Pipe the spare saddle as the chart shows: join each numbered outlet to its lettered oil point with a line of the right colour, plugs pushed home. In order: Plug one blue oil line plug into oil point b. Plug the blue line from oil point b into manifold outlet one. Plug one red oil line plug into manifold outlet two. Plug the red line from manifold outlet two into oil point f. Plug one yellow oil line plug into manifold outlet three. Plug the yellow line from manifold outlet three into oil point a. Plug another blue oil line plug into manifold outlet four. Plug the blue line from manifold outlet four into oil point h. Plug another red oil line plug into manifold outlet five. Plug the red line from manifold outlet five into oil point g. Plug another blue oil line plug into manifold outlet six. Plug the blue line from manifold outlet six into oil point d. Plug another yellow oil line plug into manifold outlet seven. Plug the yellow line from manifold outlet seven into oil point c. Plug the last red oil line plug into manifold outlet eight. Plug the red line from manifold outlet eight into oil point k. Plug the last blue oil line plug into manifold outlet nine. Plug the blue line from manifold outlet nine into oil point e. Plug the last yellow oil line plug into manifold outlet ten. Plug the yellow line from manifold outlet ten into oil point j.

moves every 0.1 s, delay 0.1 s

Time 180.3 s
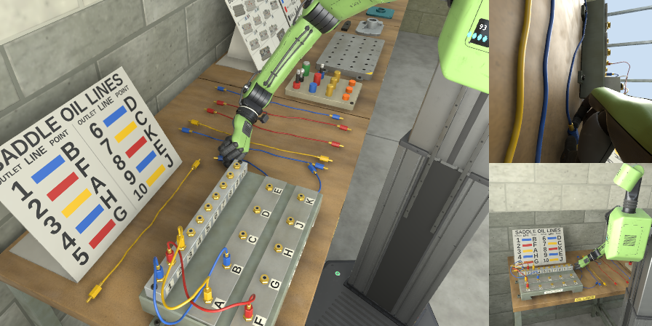C541 R488682458426564479527499404004t517533605i518561606m506543568r490541561e555592504

hold
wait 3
R501503504t501502500i500497500
Rt502508497i502491497
R501502504t502515493i503485492m500501499r500501498
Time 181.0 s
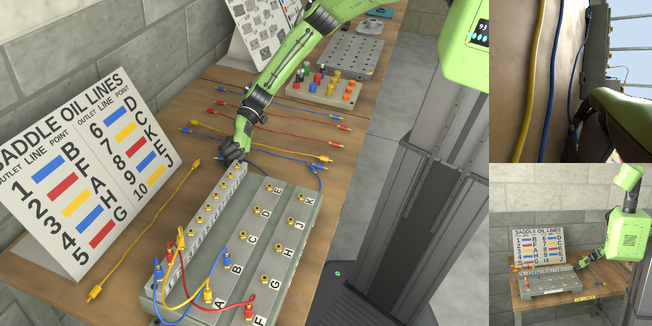C541 R488682459424561477529499404004t517533605i518561607m506543568r490541561e556592503

R501500504501499499500t503517491i504482490m500501498r500500497
R504491506500494498500t502517491m500500497r500501497
R505480505497490495500m500500497r500501497
R493475495494495490500t502513494i503487493m500500497
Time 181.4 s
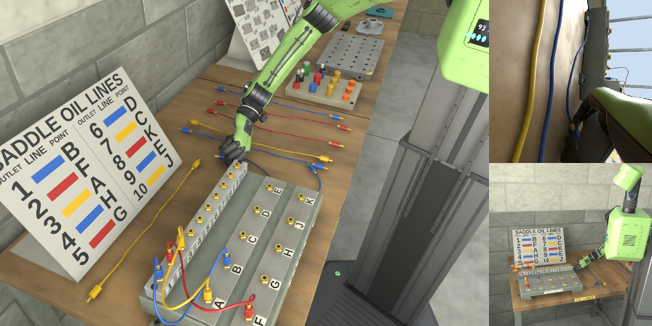C541 R489681460426562475532499405001t518536604i518559606m506544566r490541558e555590505

R480477484493504485500t501508497i502491496m500500497r500501498
R474483473492512483500t501505498i502492497m500501498
R475490468490517483500t500506497
R480494465489520484500
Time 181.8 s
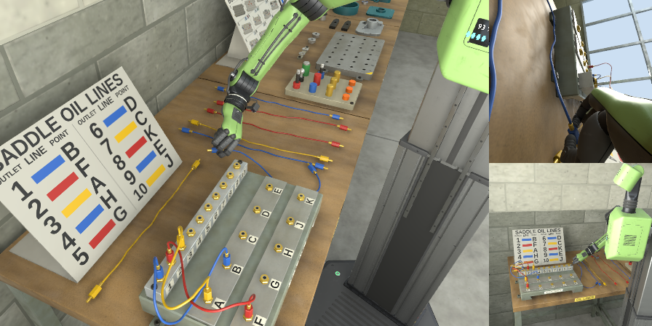C541 R483672454438573470527484405001t518535606i519559607m506544563r490543556e546583505

R486496462489520485500t500509495
R491494454489518488500t501511494i501490495
R494489447491515492500t501513493i501489493
R496479444497509499500t502514492i502487492
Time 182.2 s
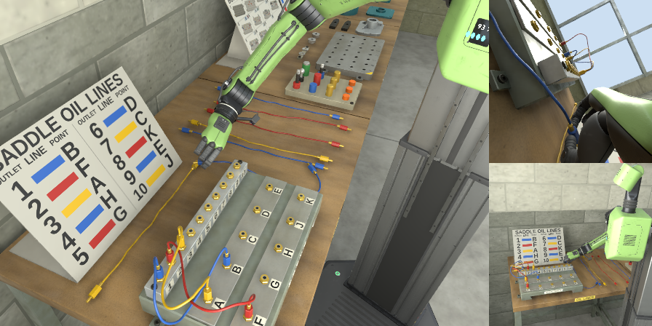C541 R476670437448581474494466406002t517535605i520559607m506545562r490543556e546589501

R499470446501503505500t502516491i502485491
R501463450499502503500t503518490i504484490
R503462455495506497500t502514493i503487493
R503468462490511491500t501509495i501491495m500501499r499501499
